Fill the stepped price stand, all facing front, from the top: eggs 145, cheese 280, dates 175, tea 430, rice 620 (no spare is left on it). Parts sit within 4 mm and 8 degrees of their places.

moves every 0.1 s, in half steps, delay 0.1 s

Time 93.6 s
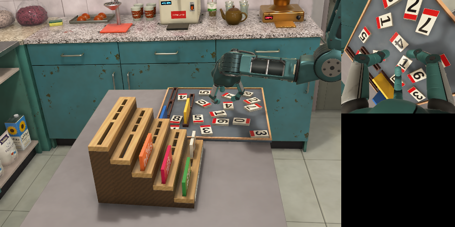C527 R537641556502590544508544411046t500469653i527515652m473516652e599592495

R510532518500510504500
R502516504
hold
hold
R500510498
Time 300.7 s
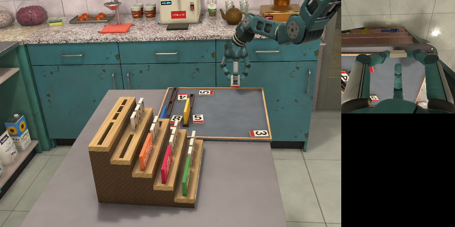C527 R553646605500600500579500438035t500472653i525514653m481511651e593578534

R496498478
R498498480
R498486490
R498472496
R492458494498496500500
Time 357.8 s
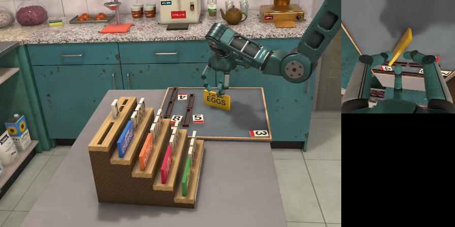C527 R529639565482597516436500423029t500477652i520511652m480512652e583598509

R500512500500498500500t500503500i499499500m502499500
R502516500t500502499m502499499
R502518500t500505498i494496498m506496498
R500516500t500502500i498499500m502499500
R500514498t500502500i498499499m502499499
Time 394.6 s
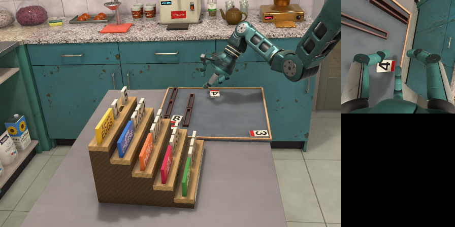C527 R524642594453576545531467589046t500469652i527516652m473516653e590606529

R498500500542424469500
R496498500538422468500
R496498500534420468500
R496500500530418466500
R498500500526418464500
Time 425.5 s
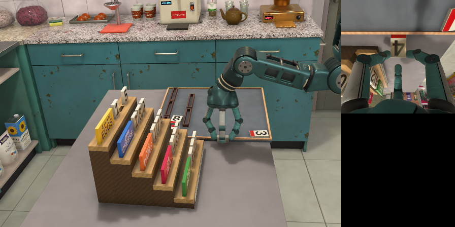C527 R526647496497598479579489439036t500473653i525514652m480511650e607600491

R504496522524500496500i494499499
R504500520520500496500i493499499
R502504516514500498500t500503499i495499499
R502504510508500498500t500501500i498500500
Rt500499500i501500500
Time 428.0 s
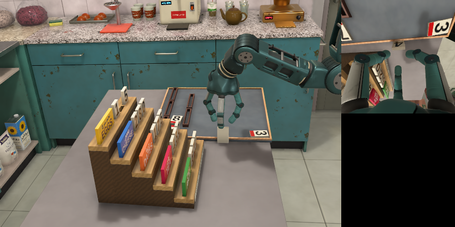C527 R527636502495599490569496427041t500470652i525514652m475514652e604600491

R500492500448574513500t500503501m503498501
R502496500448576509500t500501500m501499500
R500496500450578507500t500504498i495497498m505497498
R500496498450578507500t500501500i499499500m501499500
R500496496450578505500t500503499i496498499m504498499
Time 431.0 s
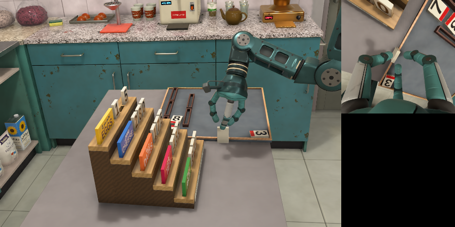C527 R528641507476597503514500599030t500477652i520512652m480512652e603600495

R502516500t500501500
R502516500t500504499i494497498m506497498
R500516500t500503500i497498500m502499500
R500514500t500502499i497498499m503498499
R500508500t500500501i501500501m500500501
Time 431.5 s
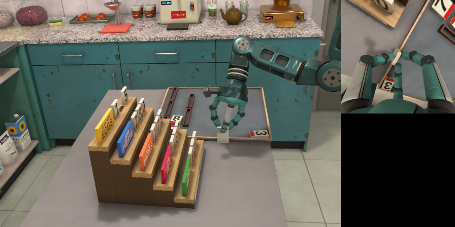C527 R529645507477597503514500599022t500480652i516509651m484510651e604600495

Rt500503501i497498501m503498501
hold
Rt500505500i496498500m504498500
Rt500505500i495497500m505497500
Rt500501500i495497500m505497500
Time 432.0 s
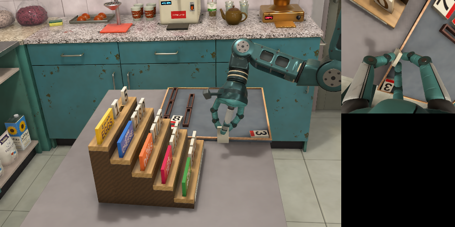C527 R529646507476597503514500599016t500484653i514508653m486508653e604600495

Rt500502499i498499499m502499499
Rt500506497i495497497m505497497
Rt500510495i492495494m508495494
R500498500t500511495i491494494m509494494
R500486500i492495495m508495495
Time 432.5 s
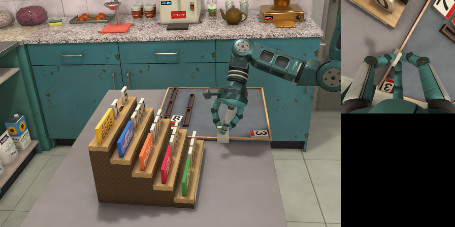C527 R529646507476597503514500599010t500485653i510506652m490506652e604600495

R500472500502500502500i494496496m506495496
R496456500506492506500i494496497m506496497
R490446498512482512500i495495497m506495497
R476450494524460524500i492496495m508496495
R464460492538440534500
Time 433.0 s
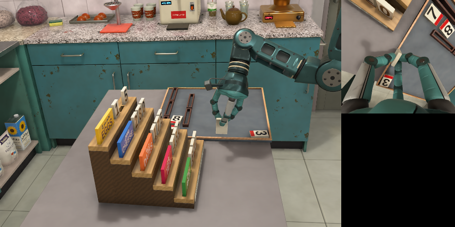C527 R527637507471596506508496600008t500484653i509505651m491505651e603600495

R458466489544430539500
R456468487546426539500
R458470489546426537500i494496497m506496497
R458468489546424535500
R456466489546424531500
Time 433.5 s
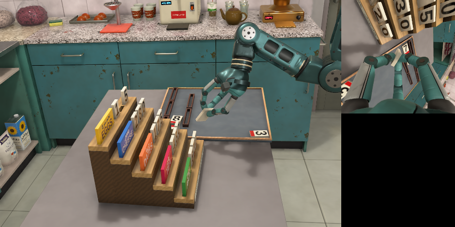C527 R515627504435575510457452577007t500484653i508505650m492505650e604600493

R454464489546424529500
R452466487546422527500
R452466487548420523500
R454466487548420519500
R452466487548420515500
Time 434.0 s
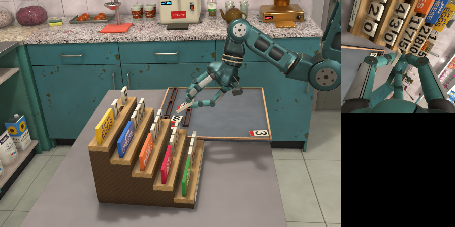C527 R502617501419556482442419506007t500484653i508505650m492505651e596599495

R450468485548418511500
R450470485548418509500
R450470485548420505500
R450470485550420501500
R450468485550420499500
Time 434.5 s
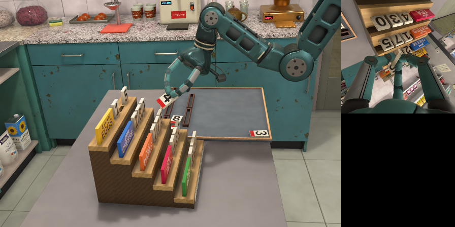C527 R489608496440565453474429435007t500484653i508505650m492505651e575591499

R450468485550420497500
R450468485552420495500
R452468483554422493500
R454468483554424491500i495495497m505496497
R454470483554426491500i495495497m505495497
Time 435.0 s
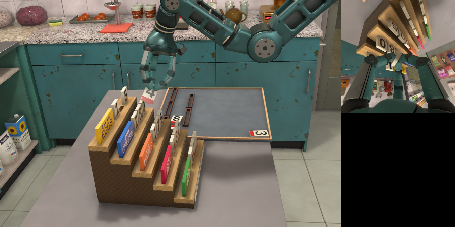C527 R476600493481590460535468412007t500484653i508505650m492505651e552575495

R452476481556426489500i495495497m505495497
R452484481558428489500i495495496m505495496
R450490481560428489500i495495496m505495496
R450498481558430491500i495495496m505495496
R454510483548440495500i495495497m505495497
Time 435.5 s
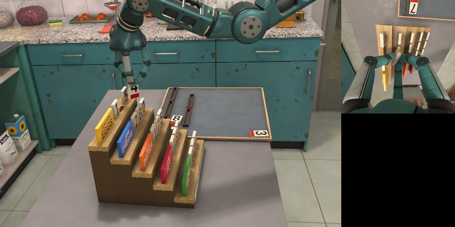C527 R464595489505599509586501448007t500484653i508505650m492505650e539557482

R462522486536454498500i495495497m505495497
R478530494520472500500i493496496m507496496
R492532500508488502500
R498520502
R500508500
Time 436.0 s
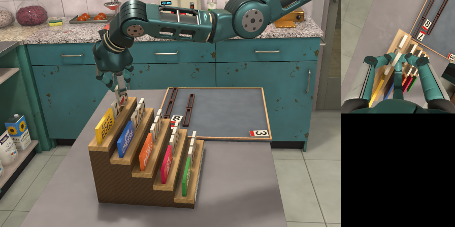C527 R455600487499592539598508484007t500484653i508505650m492505651e538553475

R500502500498500500500
hold
hold
hold
R500504500500498500500
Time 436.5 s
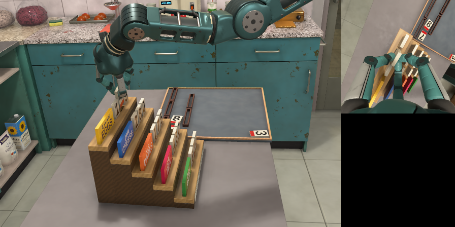C527 R455601487498592538598508484007t500484653i508505650m492505650e538553475

R500506500500496500500
R500508498
R500508498
R500506496
R498504496
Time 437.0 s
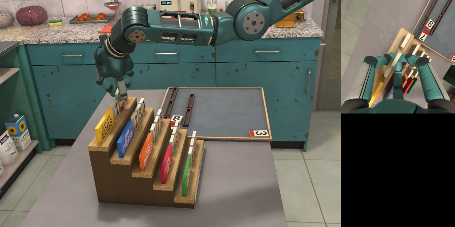C527 R455603487498592538599508486007t500484653i508505650m492505650e538554475

R498502496
R500504496498500500500
R500506500492500502500
R502508506488500502500
R502508510486500502500
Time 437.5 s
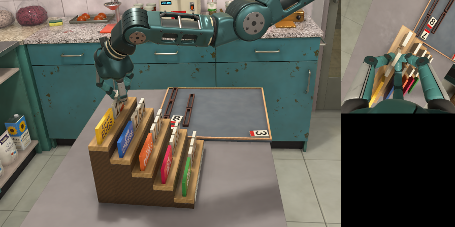C527 R455604486497594535599508486006t500484653i508505650m492505650e538554476

R502508510488500502500
R502508508490500502500
R502508506490500502500
hold
R500500502
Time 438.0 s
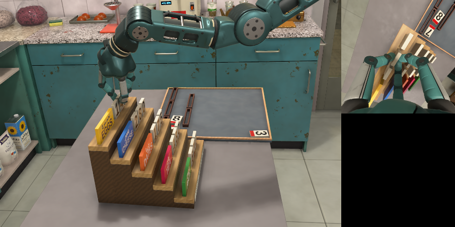C527 R455607488496597525599508485006t500484653i508505650m492505650e540559480

hold
hold
R500500500t500510495i494497496m506497496
Rt500506497i499499499m501499499
Rt500500498i505503501m494503501
Rt500497499i509505502m491505502
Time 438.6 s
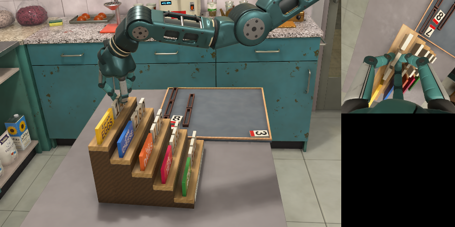C527 R455607488496597525599508485007t500484653i508505650m492505650e540559480

Ri509505502m491505502
Rt500498500
R500494500i502501501m498501501
R500482500
R500470502
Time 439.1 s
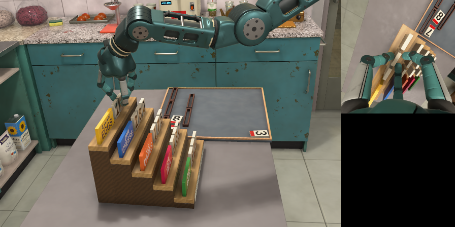C527 R455606488496597525599508485023t500480652i517510652m483510652e540559480

R502462508500502500500
R510464526498508504500t500495501i504502500m496502500
R525476558492518508500t500490501i509505500m491505500
R541496587486526510500t500489500i509505500m491505500
R553524601484528512500
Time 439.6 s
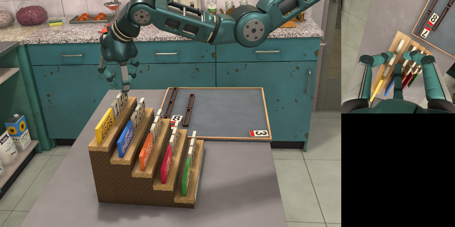C527 R457598494494597523597511478031t500475653i520512653m479512653e541562484

R559548603484528514500
R561562597484528514500
R561566591482526514500
R561568587482526514500
R563568587484526516500
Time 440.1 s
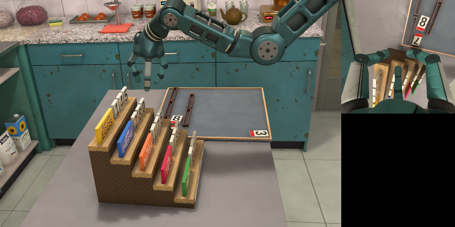C527 R473610521485599509586517452046t500468652i527515653m473515653e558580498

R567570589486526516500
R567568587486526516500
R569568585484526518500
R567570581486526516500
R563574571488526514500
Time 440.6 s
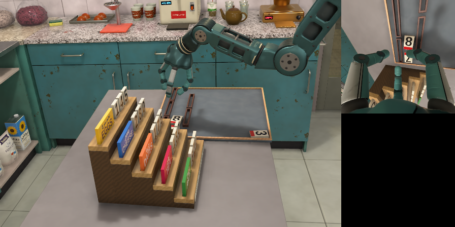C527 R493631547469595498566520427046t500468652i527515653m473515653e582593507

R551570555490520512500
R530556528496512506500
R512536510
R502516502
R500504500500500500500
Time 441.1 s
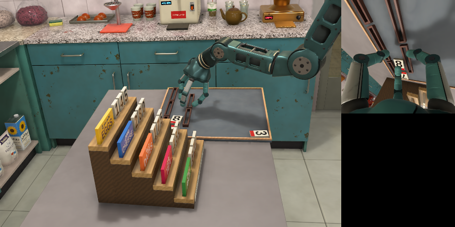C527 R502645556462593497555519418046t500468652i527515653m473515653e588595507

hold
R500500500
R500504500
R500512500
R500518500
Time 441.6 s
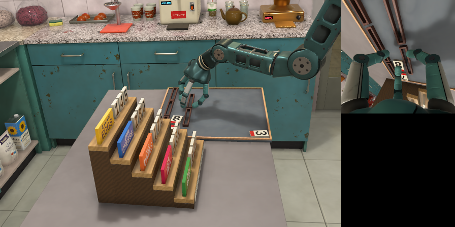C527 R502646556462592497554519418046t500468652i527515653m473515653e588595507

R498518500
R498514500
R500510500
R500506500
hold
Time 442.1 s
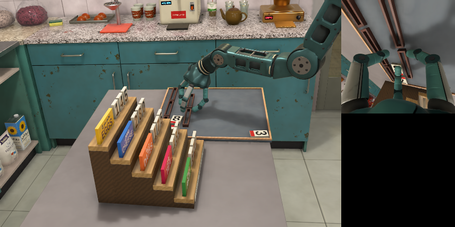C527 R502650556462593497555519418046t500468652i527515653m473515653e588595507

R500500500
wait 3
R498500500
R494500500
R490500500
R490500500
R490500502
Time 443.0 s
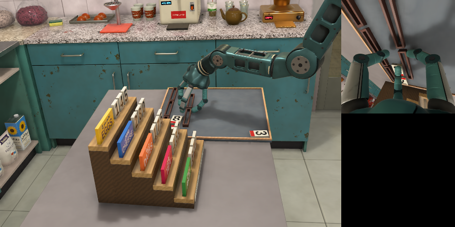C527 R501651556462593496554519418046t500468652i527516653m473515653e587595508

R488500502
R486502502i498499499
R486502502i497498499
R488502502
R490500500i496498499
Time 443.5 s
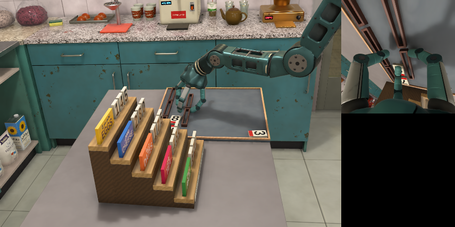C527 R499651557463593497555519418048t500468652i529517652m473515653e585594509

R492500500
Ri495497499
hold
hold
Ri495497500
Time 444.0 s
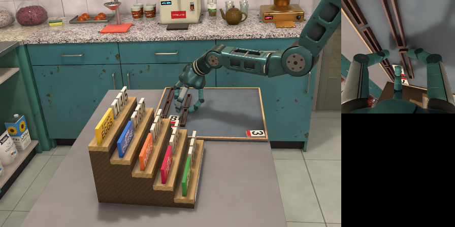C527 R497651557462593497555519418047t500468652i528516652m473515653e584593509

hold
Ri495497499
R498500500
R488500502
R478500502
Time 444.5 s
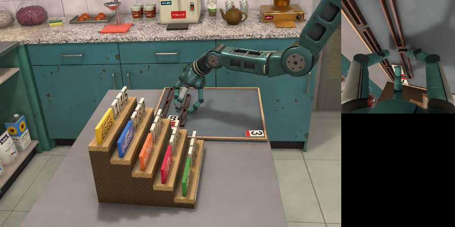C527 R497651557462593496554519418046t500468652i527515653m473515653e584593509

R470500504
R468500504i497498499
R468500504
R468500504
R470498504
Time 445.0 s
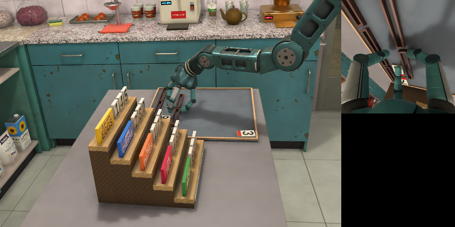C527 R489651558462593496555519418046t500468652i527515653m473515653e577590512

R470498504
R470500504
R468500504
R472500504
R478500502
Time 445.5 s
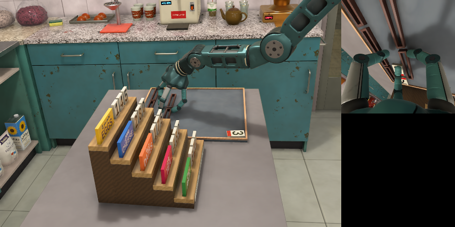C527 R481651559462593496555519418046t500468652i527516653m473515653e569584515

Ri497498498
R500498500
R506496500
R508492500
R508480500i500500501
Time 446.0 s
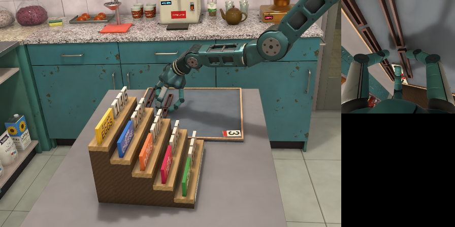C527 R480650559462593497555519418044t500468652i525514651m473515653e567583516

R506472500i502501501
R502482498i503501501
R500494498i502501501
hold
hold
R514480502500502498500
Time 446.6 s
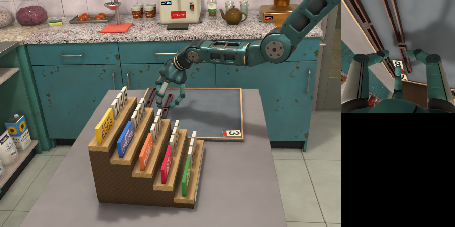C527 R481646559462593497554519418046t500468652i527516652m473515653e569584515

R530454504500504498500
R550424505500506500500
R564404503500506500500t500498500i502501500m498501500
R558414501500506500500t500493500i507504500m493504500
R542440501t500489500i510506500m490506500
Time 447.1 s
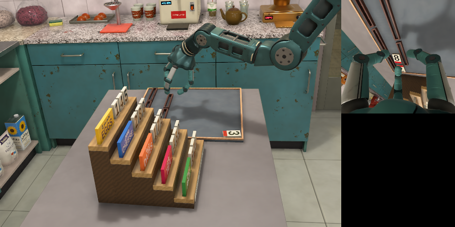C527 R491630559462593498551519416047t500468652i527516653m473516653e577590512

R520470500
hold
hold
hold
hold
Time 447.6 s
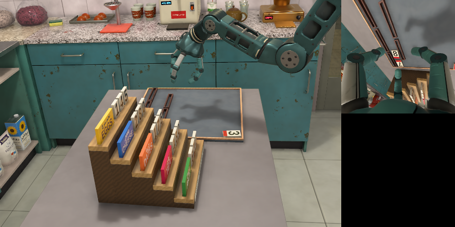C527 R496622560463593499550519416069t500457652i537521653m463521653e580591511

R502498500
hold
hold
hold
hold
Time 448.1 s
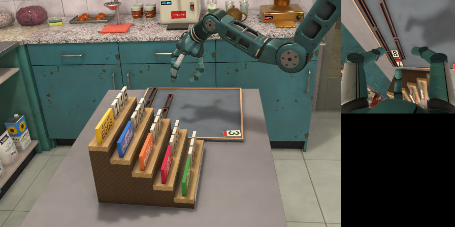C527 R496622560463593499550519416069t500457652i537522653m463521653e580591511

hold
R500500500
hold
hold
hold
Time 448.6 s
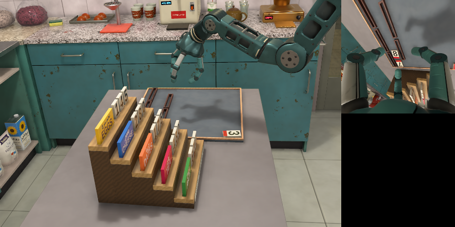C527 R496622560463593499550519416069t500457652i537522653m463521653e580591511

done
